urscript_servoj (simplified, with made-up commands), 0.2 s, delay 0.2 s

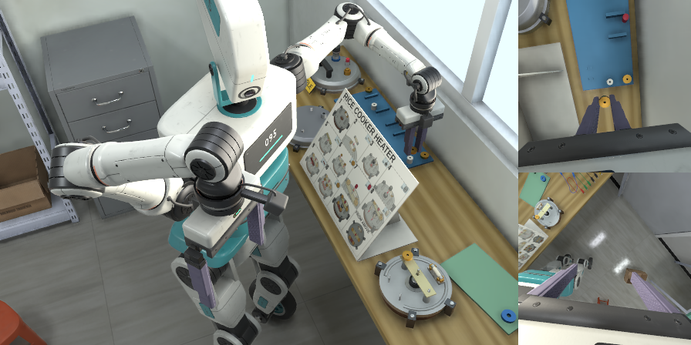R joints 2 142 22 78 -38 114 -170, 326 -390 550, 0 0 -100, 0 -100 0, 128. L joints 101 90 -112 111 -94 80 -16, 349 466 102, -1 1 -100, 61 79 0, 25. Torso joints 397. Base. Camera 674 -769 1299, -41 56 -72, 84 54 -6
right: servoj([0.0275, 2.4779, 0.3882, 1.3671, -0.6631, 1.9968, -2.9584])
right: rq_move(0)
left: servoj([1.7567, 1.5759, -1.9533, 1.9361, -1.6462, 1.3944, -0.2866])
left: rq_move(206)
set_torso([0.397])
set_base([0.000, 0.000, 0.0000])

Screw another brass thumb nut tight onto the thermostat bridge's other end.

right: servoj([0.0271, 2.4777, 0.3882, 1.3660, -0.6627, 1.9971, -2.9589])
left: servoj([1.7169, 1.2716, -1.9102, 1.8438, -1.5840, 1.3672, 0.1406])
left: rq_move(213)
